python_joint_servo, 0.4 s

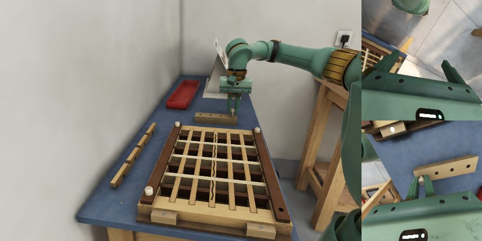R joints 120 84 -99 126 -123 115 -66, 410 -378 48, 0 0 -100, 94 -34 0, 15. L joints 130 52 -71 127 -107 140 -149, 356 206 221, 0 0 -100, 0 100 0, 110. Torso joints 194. Base. Camera 738 353 361, -16 -89 -42, -98 17 0
right.servo_j([2.103, 1.461, -1.728, 2.193, -2.151, 2.007, -1.161])
right.gripper.move(0.015)
left.servo_j([2.267, 0.904, -1.246, 2.218, -1.866, 2.440, -2.609])
left.gripper.move(0.110)
torso.move(0.194)
base.move(0.000, 0.000, 0.000)

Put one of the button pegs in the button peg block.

right.servo_j([2.066, 1.466, -1.741, 2.200, -2.154, 1.953, -1.131])
right.gripper.move(0.000)
